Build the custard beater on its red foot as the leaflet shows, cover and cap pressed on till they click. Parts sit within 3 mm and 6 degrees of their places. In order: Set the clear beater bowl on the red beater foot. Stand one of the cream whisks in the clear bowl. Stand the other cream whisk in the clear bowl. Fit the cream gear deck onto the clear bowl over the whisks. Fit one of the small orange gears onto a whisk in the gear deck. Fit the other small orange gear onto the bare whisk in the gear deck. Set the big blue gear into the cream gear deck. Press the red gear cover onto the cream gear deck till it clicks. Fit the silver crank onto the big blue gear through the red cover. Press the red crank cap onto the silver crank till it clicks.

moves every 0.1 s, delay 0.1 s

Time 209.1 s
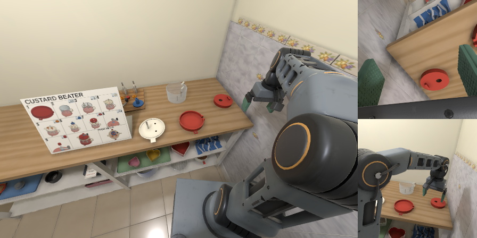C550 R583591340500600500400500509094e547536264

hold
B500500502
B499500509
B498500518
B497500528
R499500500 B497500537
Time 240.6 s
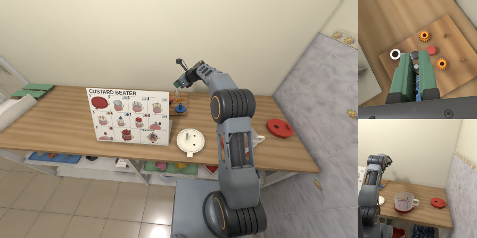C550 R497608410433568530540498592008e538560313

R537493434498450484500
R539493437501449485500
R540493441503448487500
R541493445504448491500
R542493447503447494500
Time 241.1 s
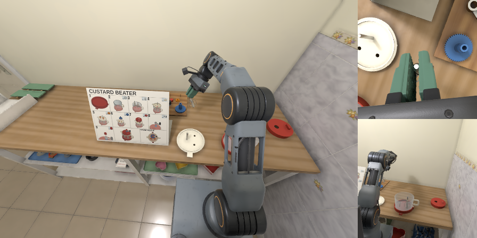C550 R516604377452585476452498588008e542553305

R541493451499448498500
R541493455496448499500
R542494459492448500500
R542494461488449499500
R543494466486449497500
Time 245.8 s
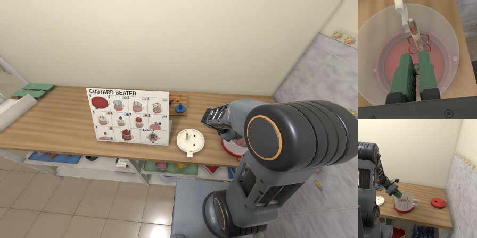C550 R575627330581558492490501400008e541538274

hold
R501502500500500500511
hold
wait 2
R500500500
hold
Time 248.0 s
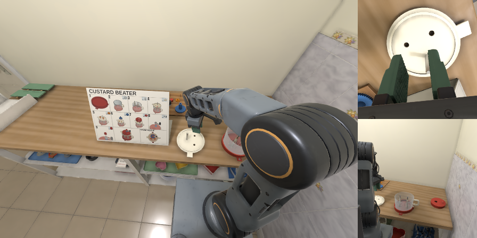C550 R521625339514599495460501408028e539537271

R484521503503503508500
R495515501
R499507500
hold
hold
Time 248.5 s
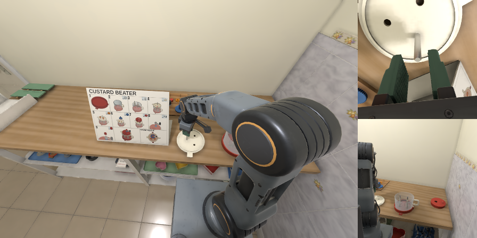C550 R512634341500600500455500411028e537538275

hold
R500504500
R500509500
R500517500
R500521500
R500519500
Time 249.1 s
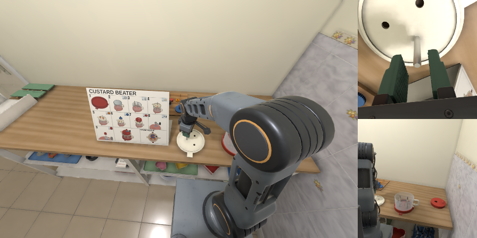C550 R512638341500600500455500411028e536539277

R500512500
R500506500
hold
hold
R500499500500500500472
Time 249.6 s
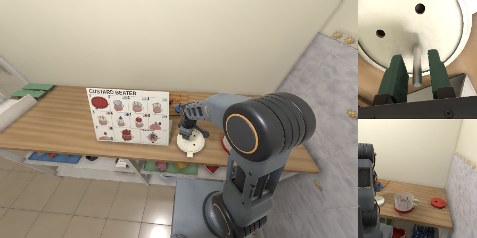C550 R512644341500600500455500411028e535540280

hold
R500500500
hold
hold
hold
hold
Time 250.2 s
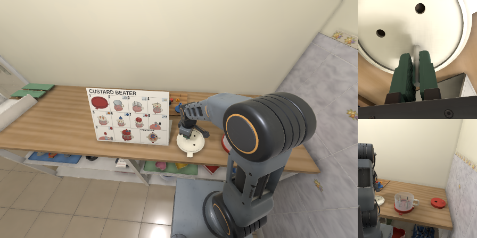C550 R512644341500600500455500411009e535540280

hold
R500492500
R502482500500501500500
R509467500500505500500
R518455500500511500500
R530449500500519500500
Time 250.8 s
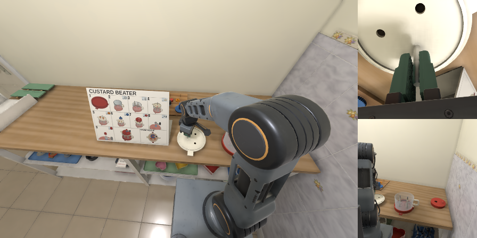C550 R513636341500600500452500412009e537539275

R541451500500526500500
R551456501500532500500
R555461501500535499500
R559466500499537499500
R562470500499539499500
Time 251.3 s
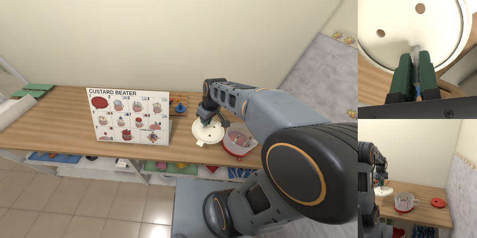C550 R535612341499600501417500444009e543536261

R565476500500541499500
R566482500500541499500
R564493500500540499500
R557503500500536499500
R544514500500527499500
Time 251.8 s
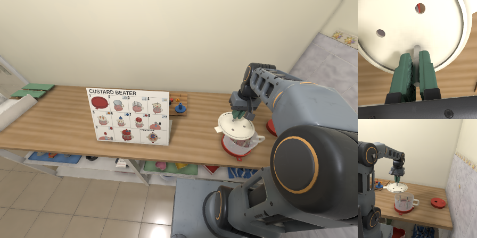C550 R568601340500600500401500513009e545536261

R530522500500519499500
R516524500499511499500
R507520500
R502512499500501500500
hold
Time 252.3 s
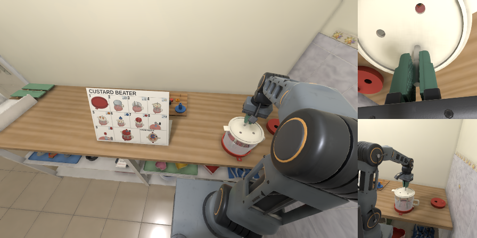C550 R582611340501600500409501542009e548537267

hold
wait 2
R500501500
R500502500
R500504500
R500505500
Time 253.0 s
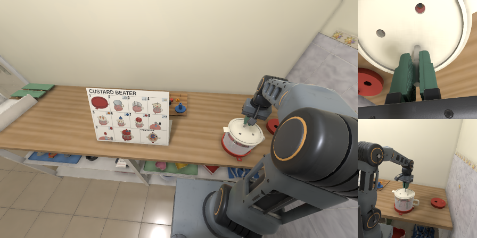C550 R582612340500600500409500542009e548537267

R500505500
R500505500
R500505500
R500506500
R500506500
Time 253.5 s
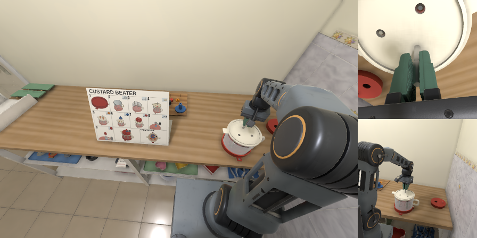C550 R582615340500600500409500542009e549537268

R500505500
R500505499
R500505499
R500505500
R500504500
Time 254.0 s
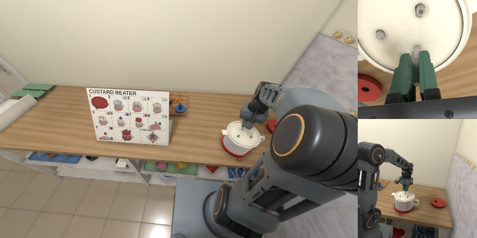C550 R582619340500600500409500542009e549537269

hold
R500501500
R500501500
hold
hold
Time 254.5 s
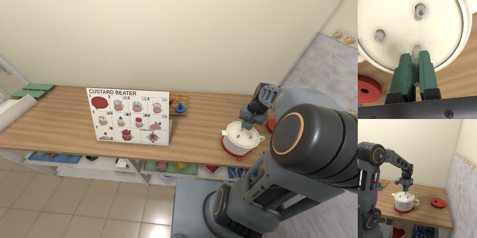C550 R582620340500600500409500542009e550537269

R500501500500500500510
hold
hold
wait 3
R500495500
R500487500
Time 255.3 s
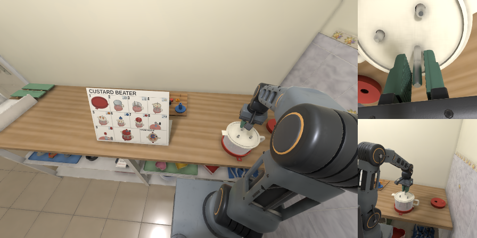C550 R582620340500600500409500542019e550537269

R499479502500499500500
R497474504500496500500
R490475511499487501515
R480482520497476501500
R470490531495465501500
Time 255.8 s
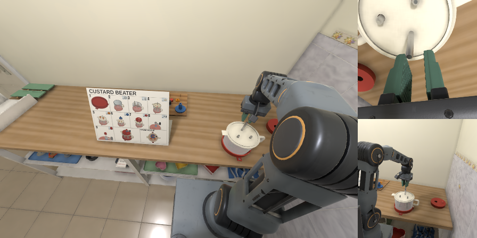C550 R579608343500600499405500530019e548537268

R463497538494457500500
R460502541494451499500
R460506542494450499500
R460508542494451498500
R460511543495451496500
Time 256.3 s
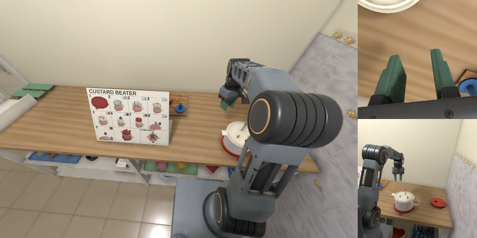C550 R560608364506599489413500450034e547541285

R460512543497450495500
R460514544498449495500
R461515545498450495500
R461516545499451494500
R460518546501450494500
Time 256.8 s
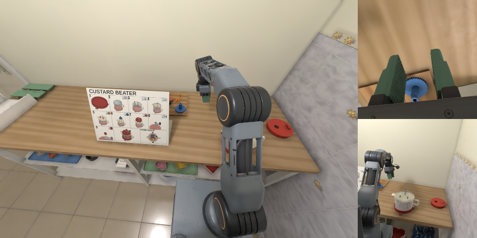C550 R539615387524597496487499401034e538553304

R459519546503451494500
R459520547504450494500
R458522547505450494500
R459525547506451496500
R457528547506450497500
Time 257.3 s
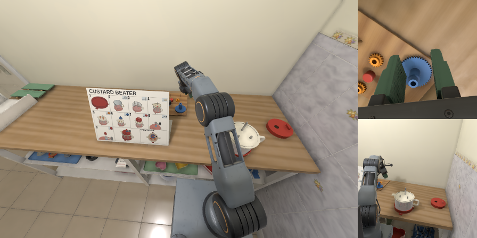C550 R516625411526593525570500429034e527568317

R461531543507455498500
R465534537507461499500
R477531526505472500500
R489524514503485500500
R498515506
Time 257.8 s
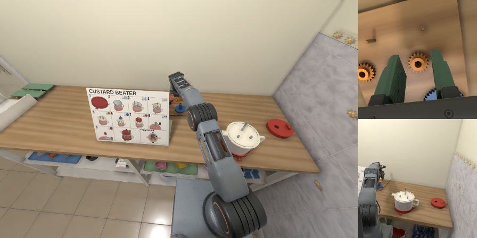C550 R499641429506590543599499488034e522588327

hold
hold
hold
R500500500
R500502500
R500506500
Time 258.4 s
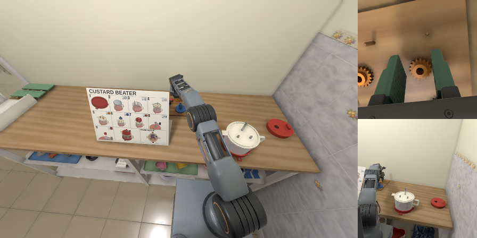C550 R499644430505590544599500490034e521590328

R501509500
R501509500
R500507500
hold
hold
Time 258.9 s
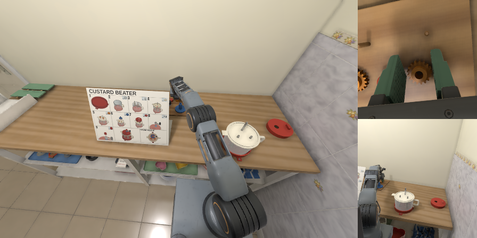C550 R499648430505590544599500490034e521591328

R500499500500500500466
hold
hold
hold
hold
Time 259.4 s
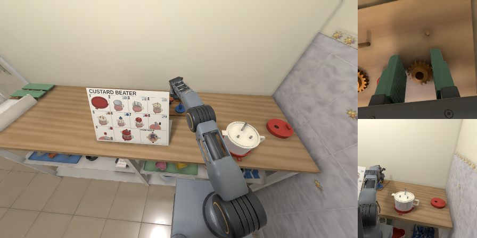C550 R499648430505590544599500490029e521591328

hold
hold
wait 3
R501493500
R502486498500502500500
R509478492500511500500
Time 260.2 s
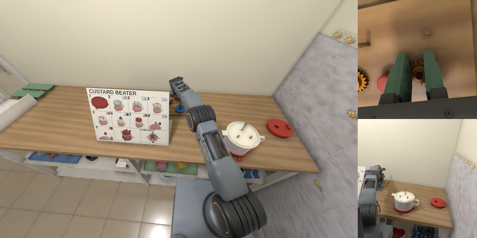C550 R499647430505590544599500490018e521591328

R516474483500522500500
R525470474500534500500
R532470467499543500500
R536471463499548500500
R536471460499550499500
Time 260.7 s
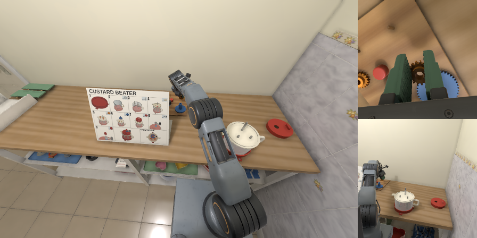C550 R509634420523590538584501446018e523576321

R536473460499550499500
R536475459499550500500
R535476459499550500500
R534477459499551500500
R533479459498550500500
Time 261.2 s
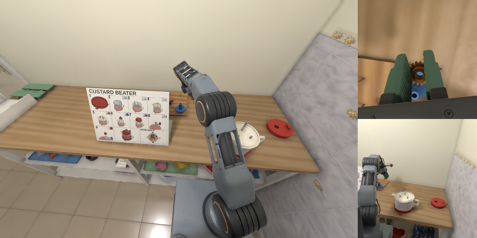C550 R527620399543590506510502401018e528564315

R532479459498550500500
R532480459499551500500
R531481460499551500500
R530482460499550500500
R529483461499550500500
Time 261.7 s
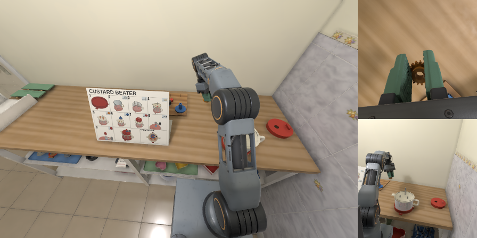C550 R544609377530590470427501431018e538556309

R529485462499550500500
R530487463499550501500
R530488464499550501500
R529489464499550500500
R529492465499550500500
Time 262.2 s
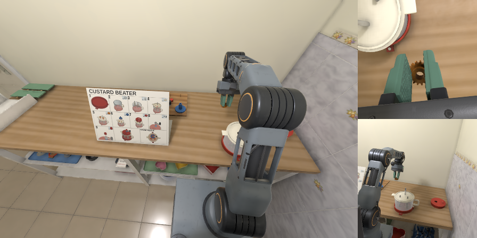C550 R559602357494590457401500514018e550547296

R530495466500550500500
R531499467500550500500
R531503467500549500500
R530512468499547500500
R528521471499544500500
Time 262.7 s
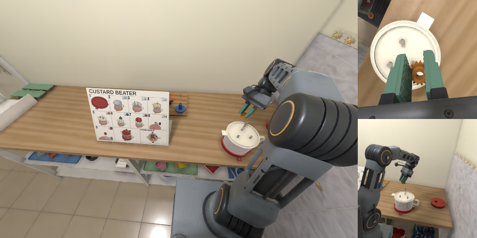C550 R575600339462590479451499587018e555539277

R521530479500533500500
R515535486500522499500
R508532492500511499500
R503523497500504500500
R500512499500501500500
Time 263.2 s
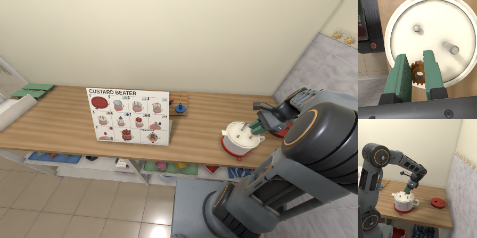C550 R585615329456590501503500600018e555538270

R500504500
hold
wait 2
R500501500500500499500
R500502500
R499504500
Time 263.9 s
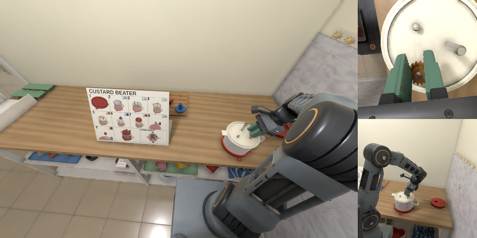C550 R585619329456590502504500600018e556538270

R500506500
R500506500
R500506500
R500506500
R500506500
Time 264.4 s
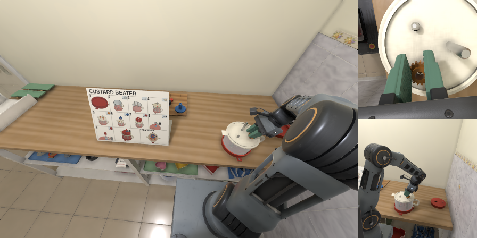C550 R585621328457590502504500600018e557538271

R500506500
R500505500
R500504500
R500504500
hold
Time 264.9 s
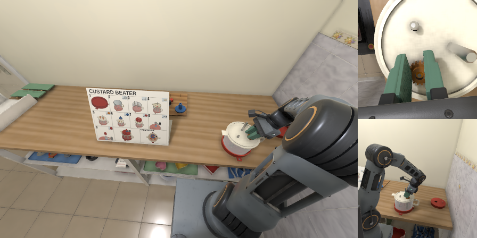C550 R585624328457590502503500600018e557539272

hold
hold
R500501500500500500511
hold
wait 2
R500501500
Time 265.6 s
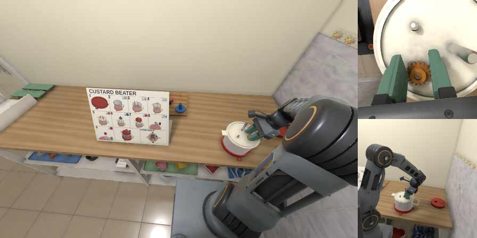C550 R585625328457590502503500600029e558539272

hold
R500496500
R500487501
R498474503
R494461506500501500500
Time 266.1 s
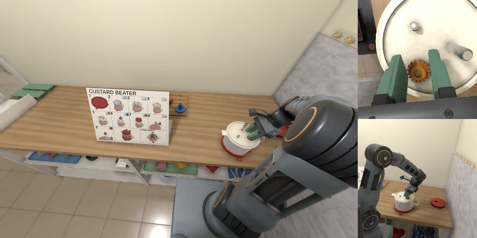C550 R585621329457590502504500600029e557539272

R487456512500503500505
R478457520500505501500
R468464529500507502500
R459472537500509502500
R454483542500511502500
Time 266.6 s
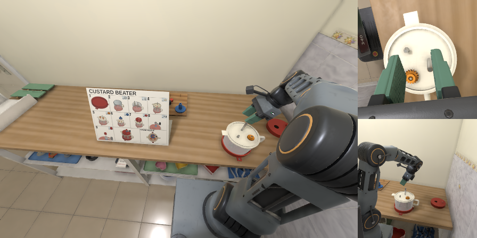C550 R574600339456590505512500599034e551537267

R451492545501512503500
R450500546501512503500
R449506546501511502500
R449510546501511502500
R450513545501512503500
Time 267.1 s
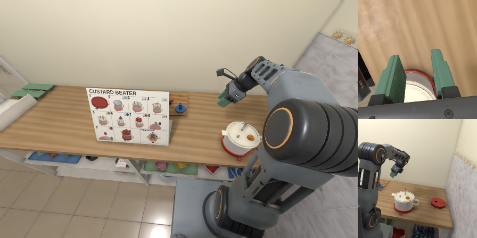C550 R548598362456588515531500595034e549538274

R451516545501512502500
R451518545502511502500
R451521545502511502500
R452523544502512502500
R454524543502511502500
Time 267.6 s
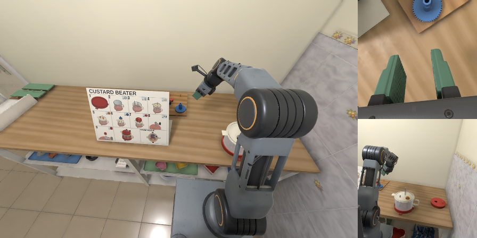C550 R522607386457587525550500587034e544543290

R453525543502511502500
R455527542502511502500
R454528542502511502500
R455530542502511501500
R455531542502511501500
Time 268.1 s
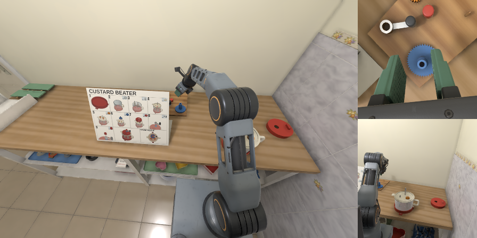C550 R498620408460585535566500575034e535556308

R457532540502510501500
R460533538502509502500
R466532533502508502500
R472530527502507501500
R481526518501505500500
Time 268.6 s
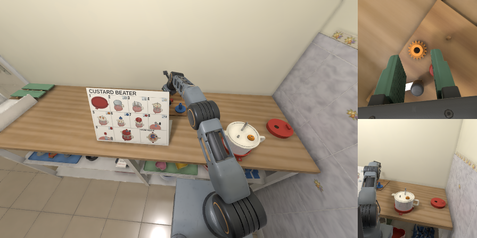C550 R478636427464583543577500564034e522583325

R489522510501503500500
R497514505
R500506502
hold
hold
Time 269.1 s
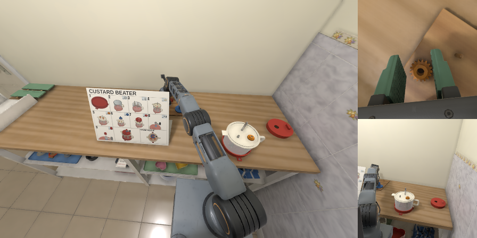C550 R474643431466583545579500561034e518599329

hold
R500504500
R500508500
R500510500
R500509500
R500506500
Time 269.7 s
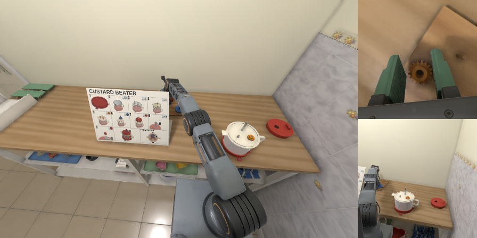C550 R474646431466583545579500561034e518599329

hold
hold
R500499500500500500466
hold
hold
hold
